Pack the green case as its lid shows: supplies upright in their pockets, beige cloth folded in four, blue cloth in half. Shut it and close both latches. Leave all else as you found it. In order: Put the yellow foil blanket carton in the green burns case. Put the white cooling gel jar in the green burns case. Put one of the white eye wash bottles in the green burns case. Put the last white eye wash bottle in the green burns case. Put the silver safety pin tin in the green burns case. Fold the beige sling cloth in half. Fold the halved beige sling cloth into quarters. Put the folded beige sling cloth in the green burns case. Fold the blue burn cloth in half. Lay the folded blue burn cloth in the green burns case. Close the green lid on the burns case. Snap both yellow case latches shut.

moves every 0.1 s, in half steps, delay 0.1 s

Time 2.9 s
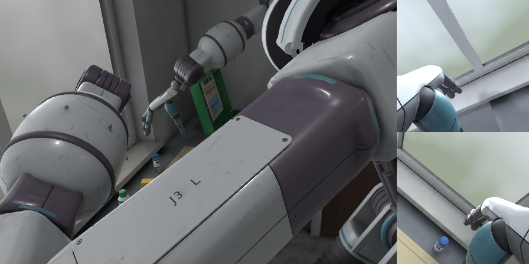C521 R459598517500600500401500516119t521486652i530630654m506630655e578495561 L424582394500600500599500484119t522514652i530370654m506370654e456554277

hold
R500492500 L500490500e507514506
R498474499499500502500e510496501 L500472500499500502500e518528516
R498452501501500502500e518492501 L498454499e529524523
R498440501501500502500e522490502 L500442500501500502500e534514527
R500440500e523490500 L500440500e533504529
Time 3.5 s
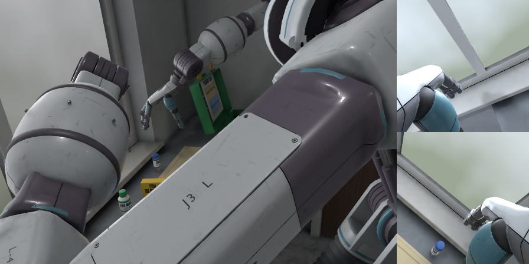C521 R458590517499600500401499516119t521486652i530630654m506630655e580493561 L423573394499600500599501483119t522514652i530370654m506370654e459558280

R502452501e520502502 L502452501499500502500e533496524
R500458500500500500500e521512500 L500460500e533490522
R500466500e519522499 L502468501498500499500e537494523
R502478499501500498500e518534497 L500480500e543500523
R504498499499500496500e512544495 L502500501499500498500e548512522
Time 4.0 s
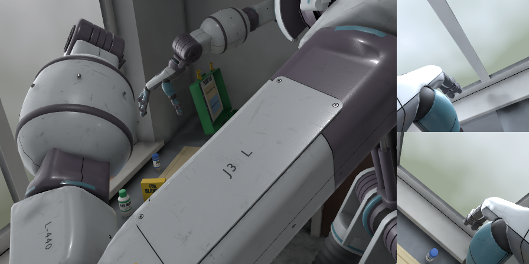C521 R458578517498600500401498516119t521486652i530630654m506630655e586494561 L423561394498600501599502483119t522514652i530370654m506370654e468557286

R504512499e505534497 L502516499e534524518
Re500514500 L502514501499500498500e514520510
hold
hold
hold
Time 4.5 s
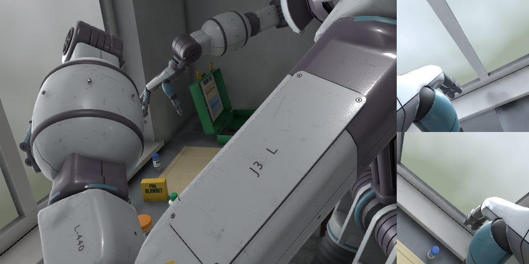C521 R459579517500600500401500516119t521486652i530630654m506630655e588500560 L424562394500600500599500483119t522514652i530370654m506370654e475561289

hold
R497498495
R493502488499498502500
R487504480498494506500
R485504473498492508500 L500498500
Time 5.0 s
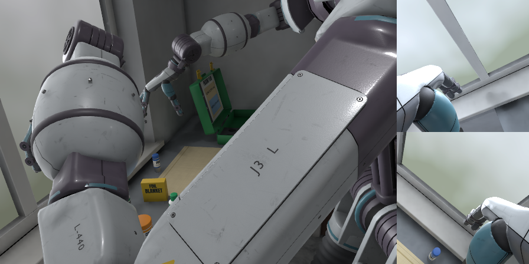C521 R458579515499600499401499514119t521486652i530630654m506630655e587502560 L424563394500600500599500483119t522514652i530370654m506370654e475560289

R483504466499492510500e499546496
R480504461498492514500e501564490
R480508461495492515500e506570487
R480502463497494518500e509572484
R485506464497494518500e514578479
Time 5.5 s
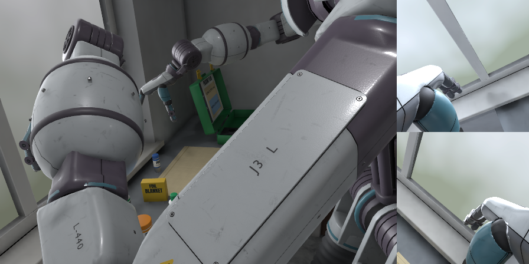C521 R452580506488599497401488507119t521486652i530630654m506630655e587515558 L424562394500600500599500483119t522514652i530370654m506370654e475560289

R486500469496496520500e522580475
R492500479496498520500e530584469
R497502489498502520500e538586463
R502500499500504521500e543584459
R508500509501506519500e549580454
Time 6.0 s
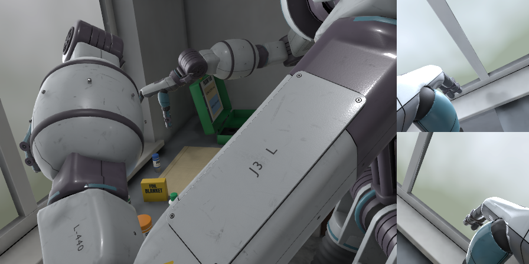C521 R449580500470595494405471506119t521486652i530630654m506630655e594537551 L424562394500600500599500483119t522514652i530370654m506370654e475560289

R515504521501508517500e554574451
R518500530504510516500e559566449
R527506537506514514500e559560447
R530502540507514512500e559552449
R534508541506514508500e556544452
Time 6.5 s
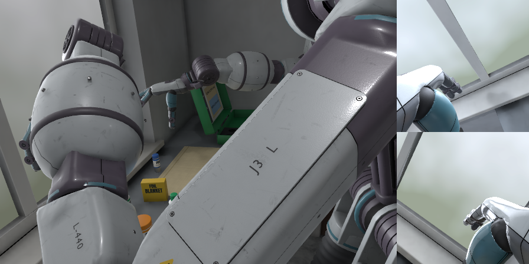C521 R452580506457590499410458513119t521486652i530630654m506630654e608555538 L424562394500600500599500483119t522514652i530370654m506370654e475560289

R532504541506512508500e551534454
R532506539507512506500
R530506534507510504500
R524504526506508502500
R515502519504506501500
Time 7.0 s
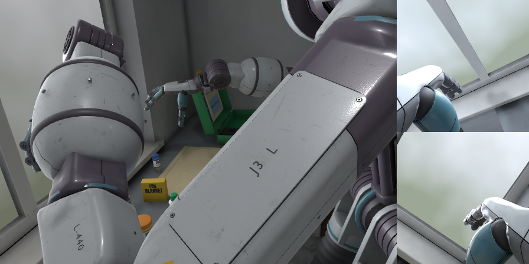C521 R461582517452587509415451520119t521486652i530630654m506630654e622563527 L424562394500600500599500483119t522514652i530370654m506370654e475560289

R507502510502504501500
R501500502502502501500
hold
hold
Rt500501500i500499500m500499500
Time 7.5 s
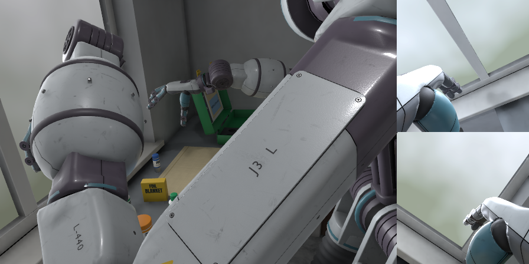C521 R463582519451587512416450521119t521486652i530630654m506630654e624565524 L424562394500600500599500483119t522514652i530370654m506370654e475560290

Rt500504501i500496501m500496500
Rt500507501i500493501m500492500
Rt500509501i500491501m500490500
Rt500510500i500490500m500489500
R502500501t500510500i500490500m500490500
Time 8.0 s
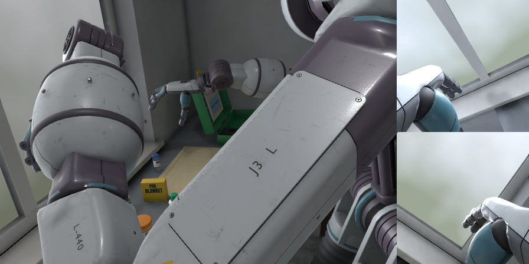C521 R463582519451587512416450521108t522494653i530622655m506623654e624565524 L424562394500600500599500483119t522514652i530370654m506370654e475560290

Rt500511500i500490500m500489500
Rt500511500i500490500m500489500
Rt500511500i500490500m500489500
Rt500511500i500490500m500490500
Rt500509500i500495500m500497500e498516487
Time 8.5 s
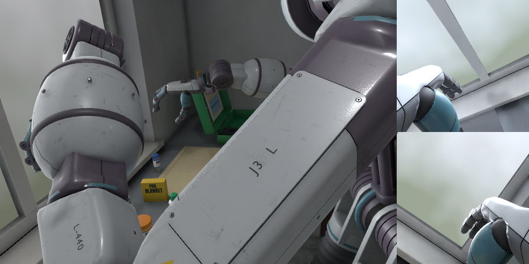C521 R463582520451587512416450521071t522512653i530604655m506604654e624565524 L424562394500600500599500483119t522514652i530370654m506370654e475560290

Rt500499500i500500499m500499500e496540465
Rt500499500i500499500m500498500e494554450
Rt500503500i500496500m500498500e489558445
R500500500t501517498i500488499m500494499e487556444
Rt500501500i500499500m500499500e484556441
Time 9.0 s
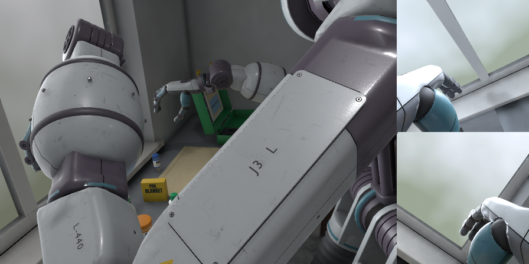C521 R463581520451587512416450521063t522516653i530599655m506600655e623575515 L424562394500600500599500483119t522514652i530370654m506370654e475560290

Re481556438
Rt499492501e477554437
Re473552436
Re470550433
Re466548432
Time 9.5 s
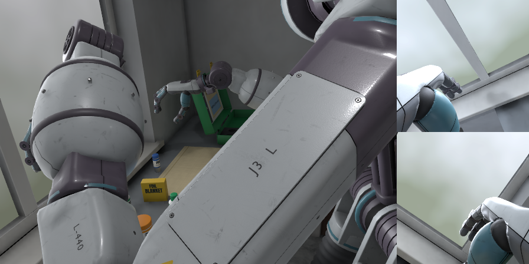C521 R463582519451587512416450521060t521518653i530598655m506598654e618589499 L424562394500600500599500483119t522514652i530370654m506370654e475560290

Re462546430
Re458544429
Re459538434
hold
Re490508485
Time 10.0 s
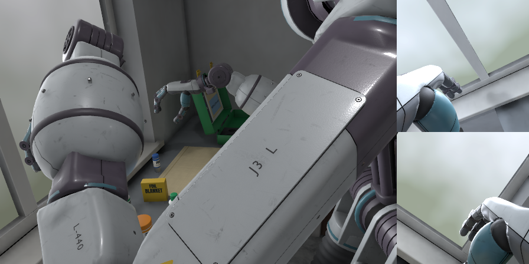C521 R463582519451586512416450521060t521518653i530598655m506598654e608601480 L424562394500600500599500483119t522514652i530370654m506370654e475560290

hold
hold
hold
hold
B495501500
B484503500
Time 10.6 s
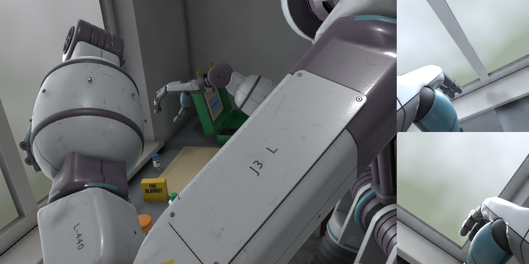C521 R463582520451587512416450521060t521518653i530598655m506598654e606602478 L424562394500600500599500483119t522514652i530370654m506370654e475560290

B470505500
B458507500
B448509500
B441510500
B438511500
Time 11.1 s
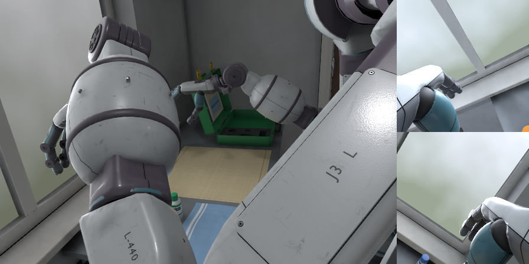C521 R476582515452587512416450521060t521518653i530598655m506598654e623602473 L437563390500600499599500483119t522514652i530370654m506370654e491560284

B438511499
B441510499
B447509500
B456507500
B467506500
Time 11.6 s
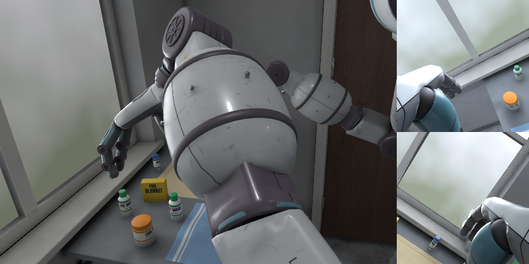C521 R511581503451586512416450521060t521518653i530598655m506598654e654602462 L472562378500600500599500483119t522514652i530370654m506370654e522560273

B479504500
R491506502
B500498499
B501494499
B500491498
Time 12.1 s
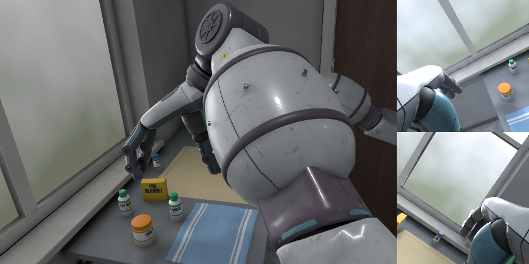C521 R521581500451586513416450521060t521518653i530598655m506598654e663602459 L481562375499600500599501483119t522514652i530370654m506370654e532560270

B498487497
B497484495
B497481495
B498478494
B498475494
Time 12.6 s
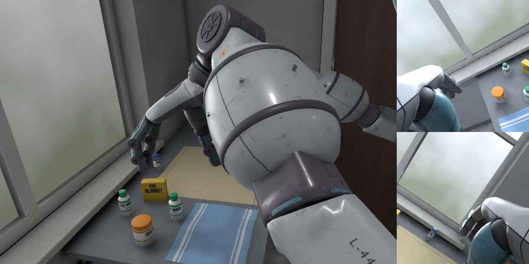C521 R524582509452587513416450522060t521518653i530598655m506598654e666602466 L483562384500600500598500482119t522514652i530370654m506370654e532560279

B498472493
B497470492
B497468491
B496466491
B496464490
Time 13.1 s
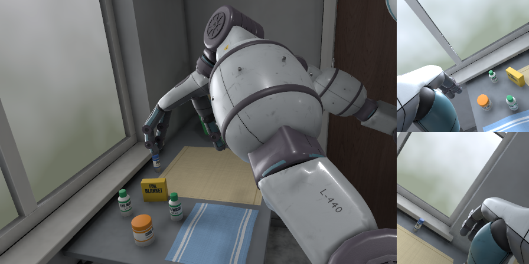C521 R531582525452587514417450524060t521518653i530598655m506598654e673602480 L486562401500600500598500479119t522514652i530370654m506370654e534560296

B497463490
B497462490
B496461490
B496460489
B496460489
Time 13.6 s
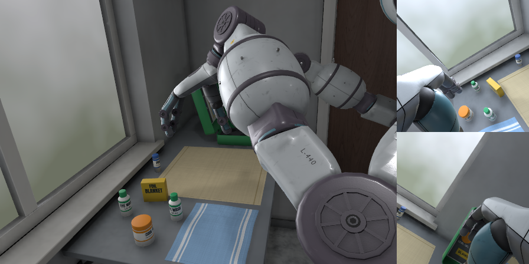C521 R542582547453587516418450527060t521518653i530598655m506598654e682602497 L493562425500600500597500476119t522514652i530370654m506370654e536560320

B496461490
B497462490
B497462490
B497463490
B496465491
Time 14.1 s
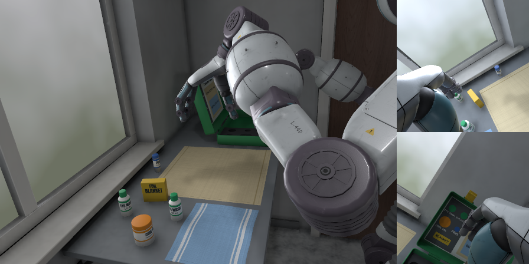C521 R556582573453587518419450531060t521518653i530598655m506598654e693602516 L502562454500600500596500472119t522514652i530370654m506370654e540560344

B497467491
B497469492
B497472492
B497474493
B498477494
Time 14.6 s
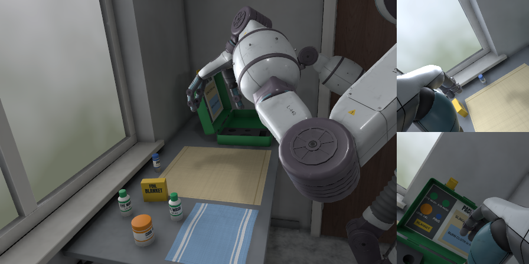C521 R566582591454587519420450533060t521518653i530598655m506598654e702602530 L508562473500600500595500469119t522514652i530370654m506370654e544560364

B499480495
B499483495
B499486496
B499489497
B499493499
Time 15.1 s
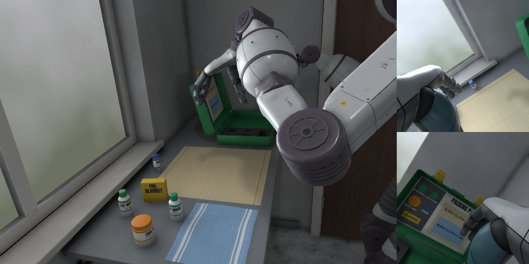C521 R574582604454587520421450535060t521518653i530598655m506598654e708602539 L514562487500600499594500467119t522514652i530370654m506370654e546560375

hold
hold
hold
hold
hold
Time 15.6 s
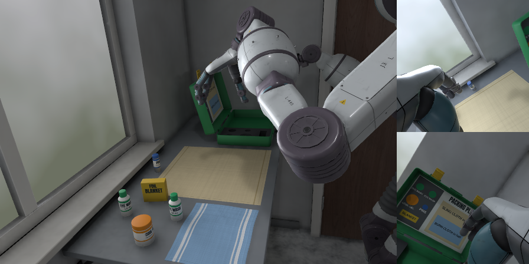C521 R575582605454587521421450535060t521518653i530598655m506598654e709602541 L514562489500600500594500467119t522514652i530370654m506370654e547560377

hold
hold
hold
R510520503501500502500t500502500i500499500m500499500 L480512490501510498500t500499500i500501500m500501500
R522544509503500505500t500503500 L461524484503522497500t500496501i500504501m500504500
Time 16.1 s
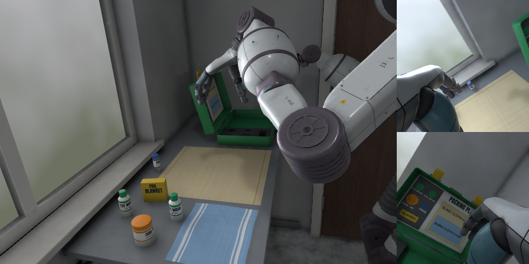C521 R575582606454587520421450535060t521518653i530598655m506598654e709602541 L515562489500600500594500467119t522514652i530370654m506370654e547560377

R535568515504500509500t500507500i500496500m500498500 L447534476506530495500t500493501i500507501m500508500
R542582519505500512500t500501500i500499500m499500500 L439538472506534493500t500491501i500509501m500510500
R546588520505500512500i500499500m500498500 L433540472506536493500t500490500i500510500m500511500
R542586519505500512500m500499500 L433542474506536493500t500490500i500510500m500510500
R535570516504500509500 L433542474506536493500t499489500i500510500m500511500
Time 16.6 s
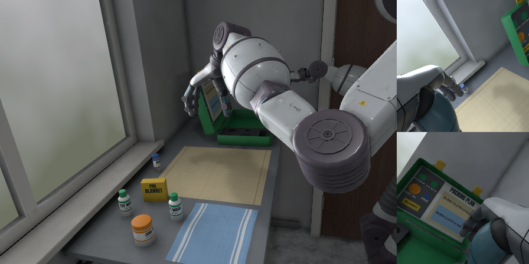C521 R582597609448583523424444533054t521522653i530596655m505597654e725598532 L503570484505600501584497445105t522505653i530380655m506379654e550558365

R525550514503500505500e539478503 L433544472506536493500t499489500i500510500m500511500
R513526506501500502500e516490501 L433542472508536494500t500489500i500510500m500511500
Re504498499 L433542472508536494500t500489500i500510500m500511500
L433544472506534493500t500490500i500510500m500506500
L433542474506534493500t500497500i500504500m500505500
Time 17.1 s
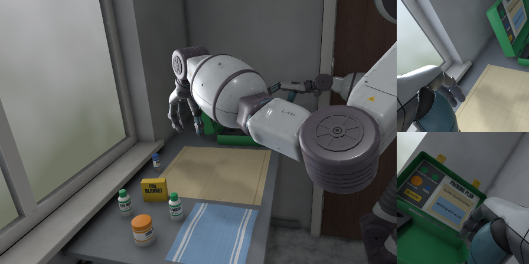C521 R589610612444579525428438532055t521520653i530596655m506596654e735593532 L484582477512599503557495418068t521486653i530398655m506398654e550555360

L434540476506536493500t500498500i500504500m500504500
L435542475504536493500t500502500i500501500m500501500
L435542475504536495500t500495499i500505499m500501499
L435542475504536495500t500499500i500501500m500501500
L436542475504534495500t500498500i500501500m500501500
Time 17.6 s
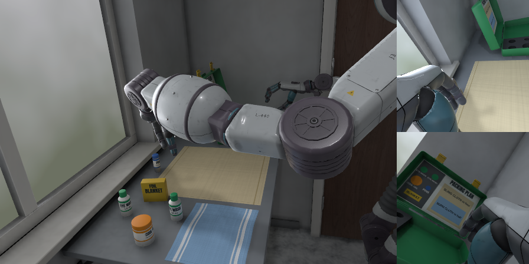C521 R589610612444579525428438532055t521520653i530596655m506596654e734593532 L466593470520598502527497404057t521482653i530405655m506403654e544553371

L438542478504534495500t501493500i500504500m500503500
L445540480501530496500t500499500i500499500m500501500
L453538482501526496500
L465538485501522498500
R500500500 L481540492498514499500
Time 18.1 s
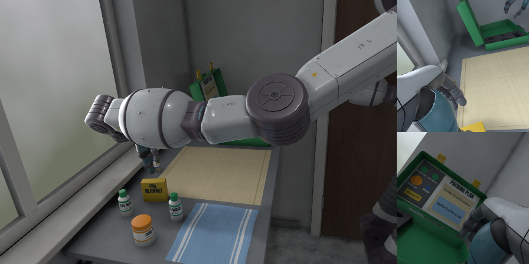C521 R589610612444579525428439532055t521520653i530596655m506596654e734593532 L452603465525597500500500400050t522477653i530407655m506406654e533545395

L495538496
L499522498
hold
hold
hold
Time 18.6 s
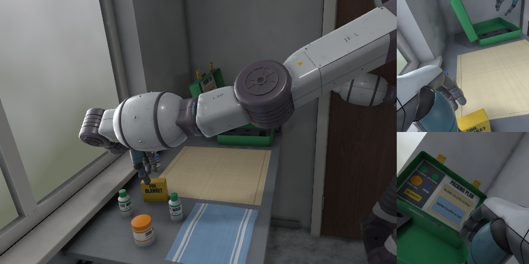C521 R589610612444579525428439532055t521520653i530596655m506596654e734593532 L448611463526596498491500400053t521479653i530405655m506405654e531541405

hold
L503520505500502500500t500499500i500501500
L508542507
L513552506
L511542499
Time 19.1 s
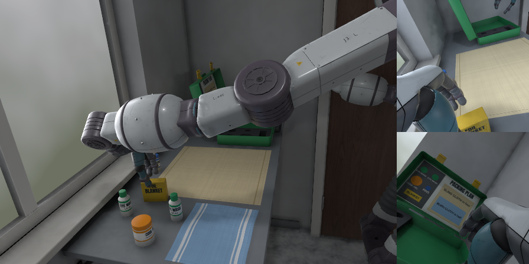C521 R589610612444579525428439532055t521520653i530596655m506596654e734593532 L449615464526597498490500400053t521478653i530405655m506405654e531542408

L506524500
hold
hold
L500500500
Lt500499500i500502500m500501500
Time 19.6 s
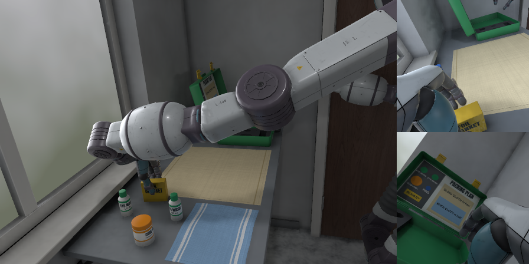C521 R589610612444579525428438532055t521520653i530596655m506596654e734593532 L450621464526597498491500400052t521478653i530406655m506405654e532544409

Lt500495500i500506500m500505500
Lt500492500i500509500m500508500
Lt500490500i500510500m500510500
Lt500490500i500510500m500511500
Lt500490500i500511500m500511500
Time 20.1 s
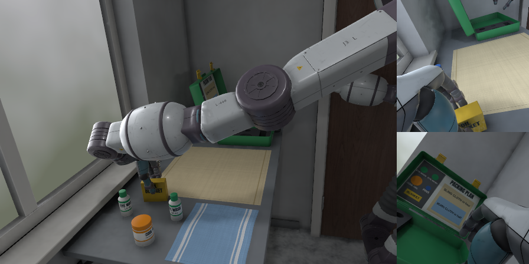C521 R589610612444579525428438532055t521520653i530596655m506596654e734593532 L450621464526597498491500400040t521473653i530413655m506411654e532544408

Lt500491500i500506500m500511500
Lt500501500i500502500m500499500
Lt501488496i500508497m500502498
Lt503474491i500517494m500506496
L498496499t504465486i499522491m500511495
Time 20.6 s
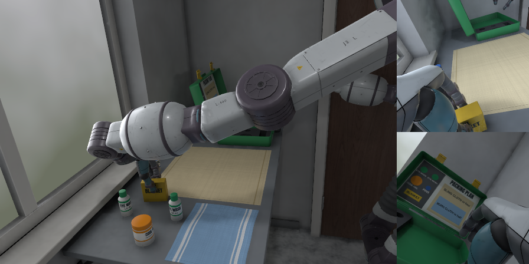C521 R589610612444579525428438532055t521520653i530596655m506596654e734593532 L450621464526597498490500400024t521466653i530422655m506421654e532544408

L494476500t504467487i499522491
L491456504t504466488i499524491m501512496
L507452519500494500500t504467488e507506460
L528462533500488500500e521532435
L547472545500482500500e533548424
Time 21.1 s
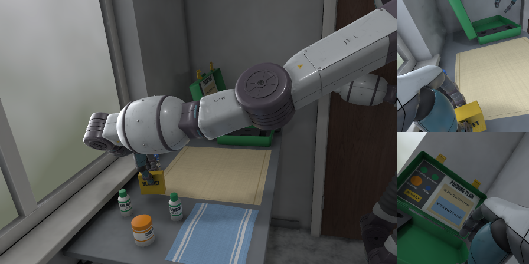C521 R589610612444579525428438532055t521520653i530596655m506596654e734593532 L449615465526597498491500400021t521463653i529422655m506422654e532543405

L562482558500476500500e541558424
L576488566502474501500e546558430
L584492570504472499500
L583488572502472499500
L581490572502472499500
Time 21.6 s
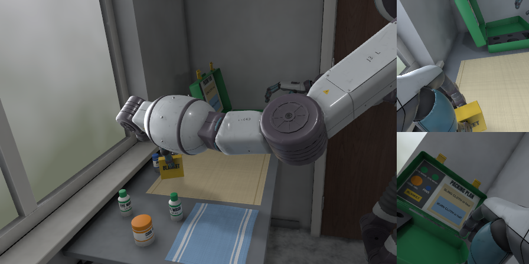C521 R589610612444579525428438532055t521520653i530596655m506596654e735593532 L465609480525597501510499401021t521464653i529422655m506422654e542557386

L581492572502472499500
L582492570502472499500
L583490572502474501500
L583490572502474501500
L583490572502474501500
